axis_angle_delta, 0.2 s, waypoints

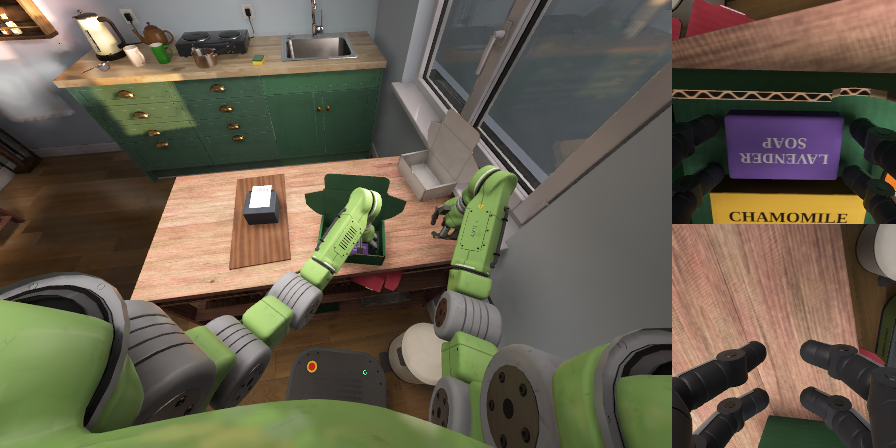R 549 -299 913, 18 7 -98, -98 1 -18, 22, tips 19 -19 147, 18 19 147, -18 19 147, -18 -19 147. L 511 -35 805, 0 0 -100, 0 100 0, 87, tips 19 51 147, 18 -51 147, -18 -51 147, -18 51 147. Base. Camera 106 5 1535, 57 5 -82, 9 -100 0

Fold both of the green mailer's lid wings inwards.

right position: 0.0 0.0 0.0; rotation: 0.74 -0.03 0.67 0.1; gripper: 2.3; thumb: 0.0 0.0 0.0; index: 0.0 0.0 0.0; middle: 0.0 0.0 0.0; ring: 0.0 0.0 0.0
left position: 0.0 0.0 6.6; gripper: 8.7; thumb: 0.0 0.0 0.0; index: 0.0 0.0 0.0; middle: 0.0 0.0 0.0; ring: 0.0 0.0 0.0
base: 0.0 0.1 0.0
